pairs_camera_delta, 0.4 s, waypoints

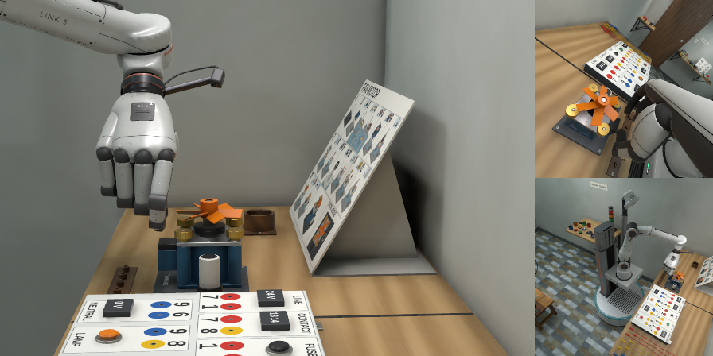R -156 70 1222, 1 98 20, 7 20 -98, 24, tips 23 35 155, 24 98 157, 9 63 100, -14 58 87, -31 57 79. Base. Camera 390, 0 -98 -19

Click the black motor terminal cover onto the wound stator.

position x=-40 y=-69 z=-13 rotation rx=-0.4 ry=+0.0 rz=-0.1 grip=-1 thumb thumb_x=+0 thumb_y=+0 thumb_z=+0 index index_x=+1 index_y=+1 index_z=+0 middle middle_x=+0 middle_y=-1 middle_z=+5 ring ring_x=+0 ring_y=+0 ring_z=+5 little little_x=+1 little_y=-2 little_z=+4 | base forward=+0 left=+0 turn_left=+0.0
